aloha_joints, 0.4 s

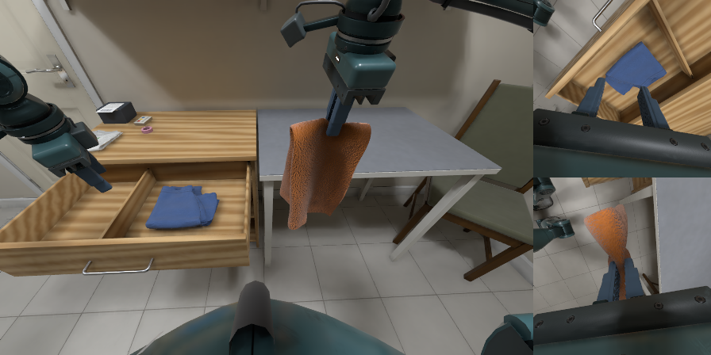R joints 123 38 -90 106 -70 99 -21, 414 -136 456, 20 0 -98, 98 0 20, 10. L joints 123 71 -108 113 97 -89 -14, 430 331 343, 20 -1 -98, 80 58 16, 49. Torso joints 297. Base. Head -3 41. Camera 113 -5 604, 75 -4 -66, -5 -100 0
[2.140, 1.237, -1.893, 1.977, 1.697, -1.547, -0.237, 0.44, 2.155, 0.666, -1.563, 1.851, -1.217, 1.722, -0.363, 0.09, 0.297, 0.000, 0.000, 0.000, -0.052, 0.722]

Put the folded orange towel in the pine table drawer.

[2.140, 1.237, -1.893, 1.978, 1.697, -1.547, -0.236, 0.44, 2.156, 0.666, -1.563, 1.851, -1.217, 1.722, -0.365, 0.05, 0.297, 0.000, 0.061, 0.000, -0.051, 0.722]
